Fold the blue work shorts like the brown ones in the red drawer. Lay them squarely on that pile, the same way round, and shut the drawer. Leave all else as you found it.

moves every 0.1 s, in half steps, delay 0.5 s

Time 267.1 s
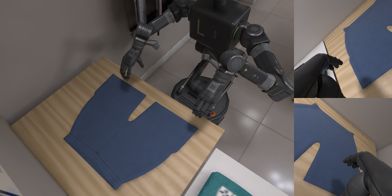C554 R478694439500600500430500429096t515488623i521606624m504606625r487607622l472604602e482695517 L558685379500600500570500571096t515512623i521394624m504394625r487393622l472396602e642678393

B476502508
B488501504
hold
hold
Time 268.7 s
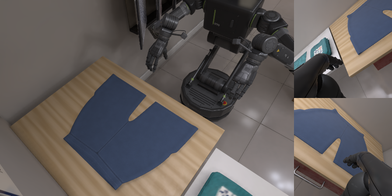C554 R505695450499600499435499424096t515488623i521605624m504606625r487606622l472604602e504696529 L589685395500600500565500576096t515512623i521394624m504394625r487393622l472396602e673678416

R533552523478500517500t500503501i500499500m500500501r500497500l500497502
R530552520478500517500t500509502i500497501m500499501r500496500l500496502
R528552516478500517500t500503500i500498500m500496500l500497501
R527554515479500519500t500506501i500496501m500498500r500496500l500497501
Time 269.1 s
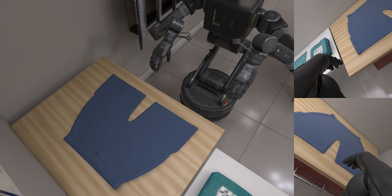C554 R511703454488598487436483425096t515492624i521602625m504603625r488603622l472602603e504706537 L589685396500600500565500576096t515512623i521394624m504394625r487393622l472396602e673678416

R524554512477500520500t500496498i500501499m500500499r500498500l500501500
R517552509477500520500t500501499i500498499m500496499r500496500l500497502e516536551
R514554505478500517500m500496499e517532548
R510554500478500517500t500504500i500496500m500495500r500495500l500498501
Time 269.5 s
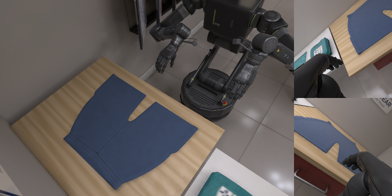C554 R516713457478594474439466429089t515497626i521599626m504602626r488599622l472599605e506714545 L589685396500600500565500576096t515512623i521394624m504394625r487393622l472396602e673678416

R509554498478500517500t500504500i500495500m500494500l501497501
R508556497477500520500t500506501i500496501m500498501r500496500l501496502
R509556495477500520500t500501500i500499500m500498500r500498500l500499500
R510556493477500520500t500503500i500496500m500495500r500495500l500496502e527526522
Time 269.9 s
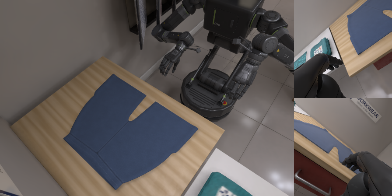C554 R520724458464584459445446436083t515499624i521596625m504597625r488595622l472596607e510724557 L589685396500600500565500576096t515512623i521394624m504394625r487393622l472396602e673678416

R510554493476500518500i500497500m500495500l500496501e527524515
R508554491476500518500t500503500i500496500m500495500r500495500l500495501e528524506
R508554491478500517500t500503500i500496500m500495500r500496500
R507554490479500519500t500503500m500495500r500495500l500496500
